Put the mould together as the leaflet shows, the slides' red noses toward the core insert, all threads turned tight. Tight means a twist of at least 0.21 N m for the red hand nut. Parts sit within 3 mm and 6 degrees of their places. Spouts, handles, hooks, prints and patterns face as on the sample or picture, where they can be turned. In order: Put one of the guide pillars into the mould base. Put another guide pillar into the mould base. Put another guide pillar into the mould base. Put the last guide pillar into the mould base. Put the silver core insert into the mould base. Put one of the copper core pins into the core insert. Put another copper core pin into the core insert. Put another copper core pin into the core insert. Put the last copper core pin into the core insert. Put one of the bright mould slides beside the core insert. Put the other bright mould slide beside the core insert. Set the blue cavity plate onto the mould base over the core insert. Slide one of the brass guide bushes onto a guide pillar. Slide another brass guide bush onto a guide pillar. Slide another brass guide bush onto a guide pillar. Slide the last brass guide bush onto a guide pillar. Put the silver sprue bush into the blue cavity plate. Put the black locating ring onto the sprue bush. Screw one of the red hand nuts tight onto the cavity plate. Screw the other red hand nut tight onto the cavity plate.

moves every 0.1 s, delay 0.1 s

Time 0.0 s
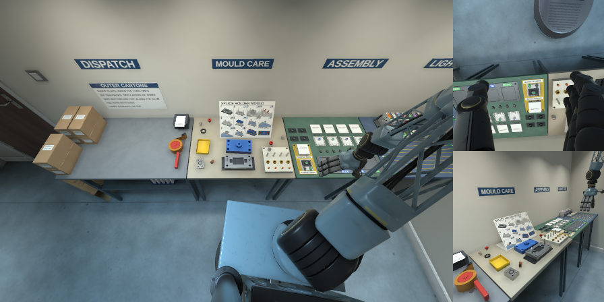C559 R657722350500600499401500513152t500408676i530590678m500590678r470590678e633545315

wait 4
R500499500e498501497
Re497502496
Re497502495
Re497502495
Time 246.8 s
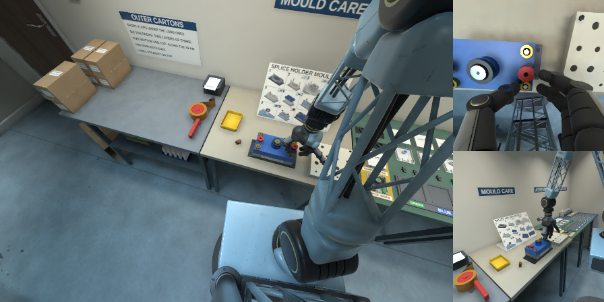C559 R586676358499600500595500470035t500468677i530526678m500526678r470624657e555510305

R494500529i500501500
R483500502t500504499
R479499476t500501499
R484499460
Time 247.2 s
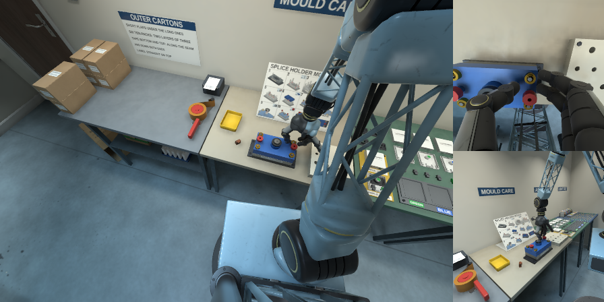C559 R583676366500600500595500470034t500471676i530527678m500528678r470624657e553511306

R484500453
R495500469m500493499
R515501496i500493499m500498500
R529501525i500495499
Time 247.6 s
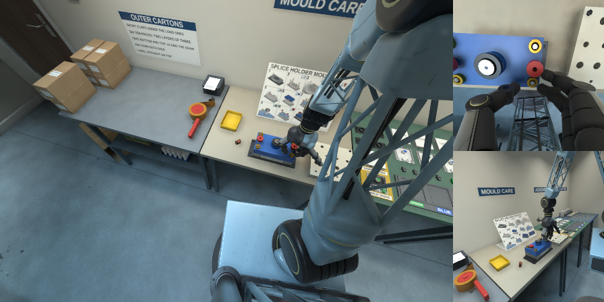C559 R580675352500600501595500470032t500471675i530529678m500526678r470624657e554508299

R527500544i500498499
R509500542i500499500
R494500529t500508499
R482500502i500501500
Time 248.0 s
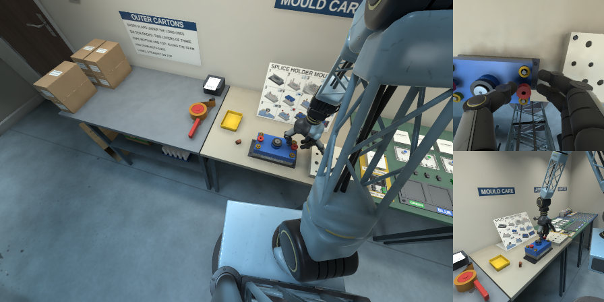C559 R587676366500600499595500470034t500469676i530526678m500526678r470624657e554512309

R479499476t500502500
R484499460
R484500452
R495500469m500493498
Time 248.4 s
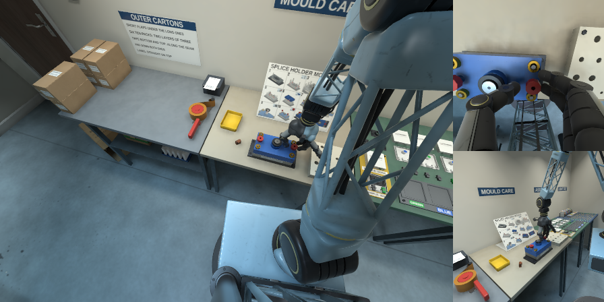C559 R580676357500600500595500470034t500472676i530531679m500529679r470624657e552508300

R515501496i500493499m500498500
R529501525i500496500
R527500544m500501500
R509500542
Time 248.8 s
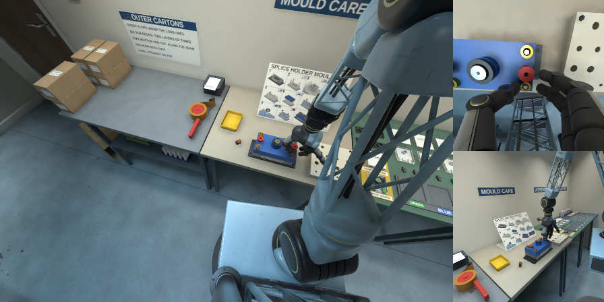C559 R586676357499600499596500470035t500468677i530527678m500526678r470624657e555510305

R494500530
R482500502
R479499475
R484499460i500501500
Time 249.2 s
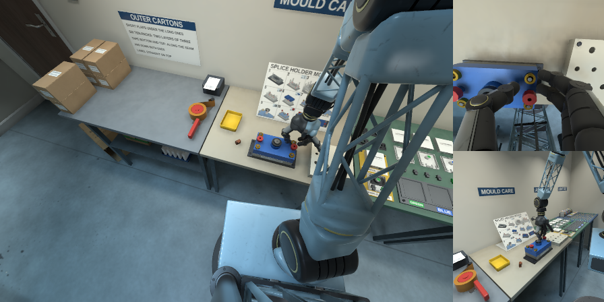C559 R583676366500600500595500470035t500471676i530526678m500529678r470624657e553511306

R485500453m500493499
R495500469m500493499
R515501496i500493498m500498500
R525501513
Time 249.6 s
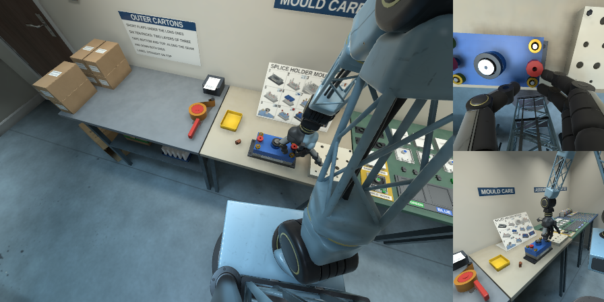C559 R580675352500600501595500470032t500471676i530529678m500526678r470624657e554508299

R516501511
R503499502
hold
hold
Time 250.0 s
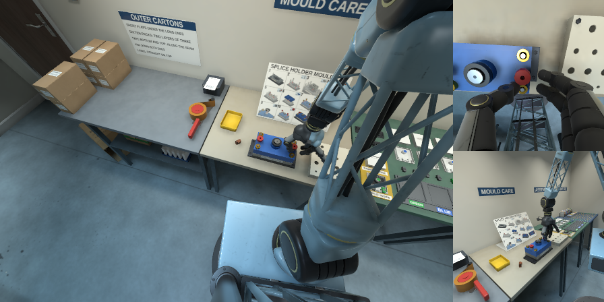C559 R586676355500600500595500470031t500471676i530526678m500526678r470624657e555509302

hold
R507500522
R511500541
R502500540
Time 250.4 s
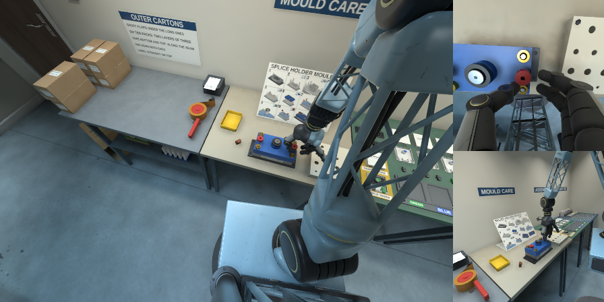C559 R587675360500600500596500470037t500466677i530526678m500526678r470624657e555511307

R488501517t500507499
R480499488t500502499
R482500467t500501500
R485500456
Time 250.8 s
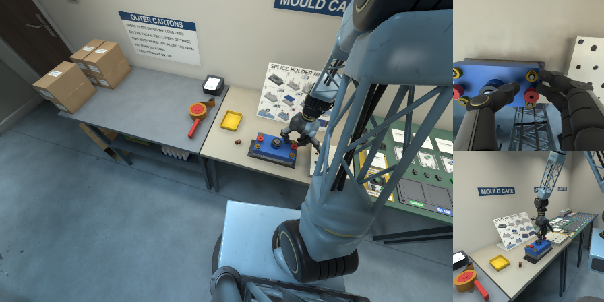C559 R583675364501600500595499470037t500472676i530526678m500532679r470624657e553510304

R487500458m500493498
R504500481m500497499
R524500511i500493499m500499500
R529500537i500498500
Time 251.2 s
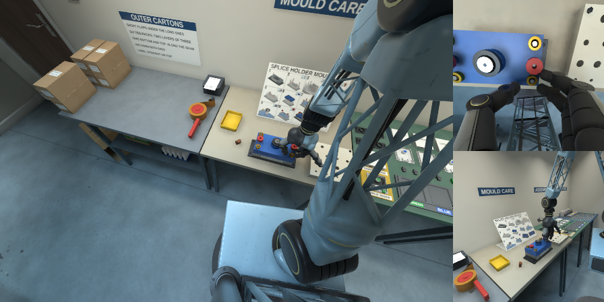C559 R582675353500600501595500470032t500471676i530527678m500526678r470624657e554508301

R520500547
R502500538
R488501517t500507498i500501500
R479499488t500503499
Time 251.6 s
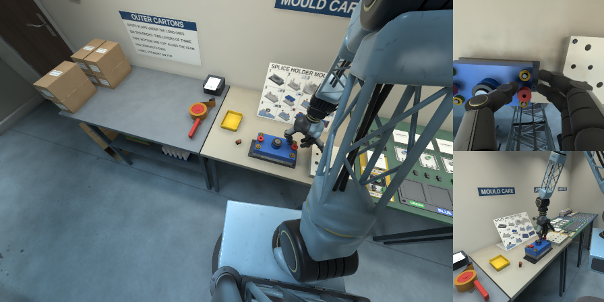C559 R586676367500600499595500470033t500470676i530526678m500526678r470624657e553512309

R481499466t500501500
R485500455
R487500458m500492498
R504500482i500495499m500497499
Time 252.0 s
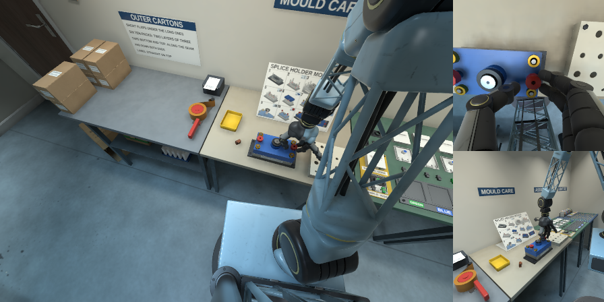C559 R579676353500600500595500470032t500472676i530532679m500527678r470624657e552507299

R524500511500500500500i500493499
R530501536i500498500
R520500546
R502499538
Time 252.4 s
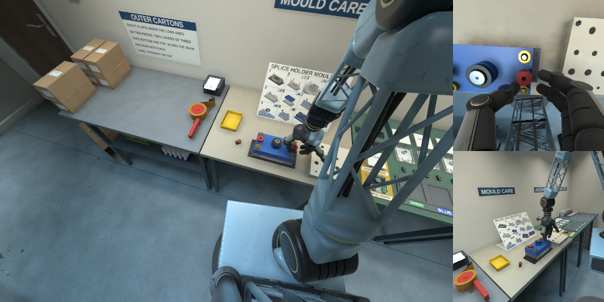C559 R586676360500600500596500471038t500465677i530526678m500526678r470624657e555511307

R488501517t500507498
R480500488t500503499
R481499467
R484500456m500498500
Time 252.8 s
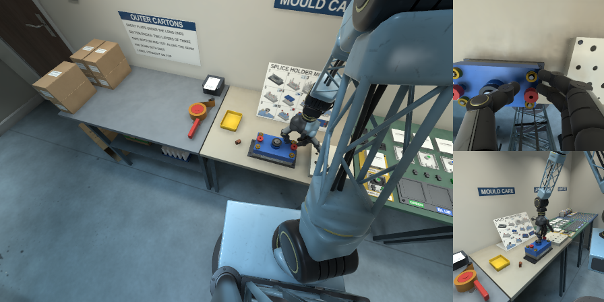C559 R583675364501600500595499470037t500471676i530526678m500532679r470624657e552510304

R487500458m500493499
R504501481t500499500
R524500511i500493498m500499500
R530500536i500497499
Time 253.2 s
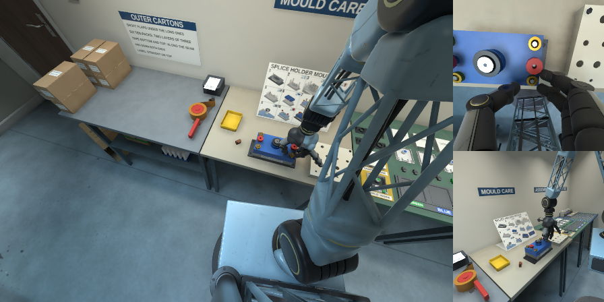C559 R582676353500600501595500470032t500471676i530528678m500526678r470624657e554508301

R520500546i500499500
R501499538t500504499
R487501517t500508499
R480500488t500504499
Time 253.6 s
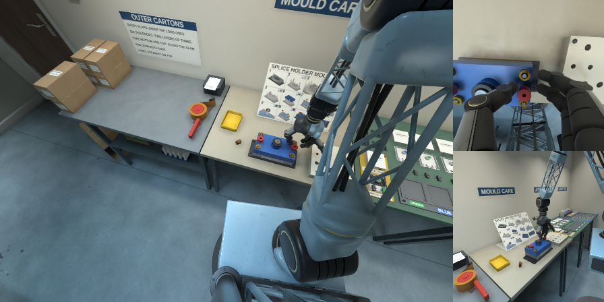C559 R586676367500600500595500470034t500469676i530526678m500526678r470624657e553512308

R481499467t500501500
R485500456
R487500458m500492498
R504500481
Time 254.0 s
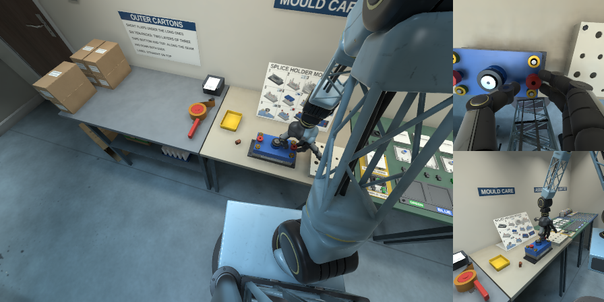C559 R579676353500600501595500470032t500471676i530532679m500527678r470624657e552508299

R523500511i500493498m500499500
R529501536i500498499
R520500546
R502499538
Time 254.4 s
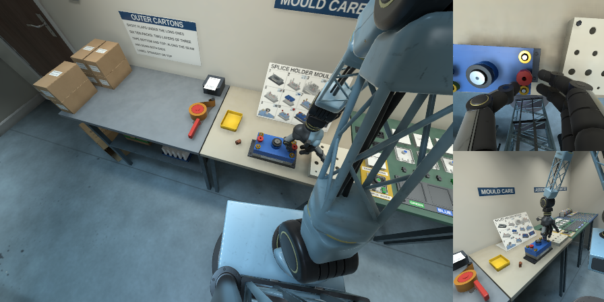C559 R586676360500600500596500471038t500465677i530526678m500526678r470624657e554511307

R488500517t500507499
R480500488t500503500
R481499466t500501500
R485500455
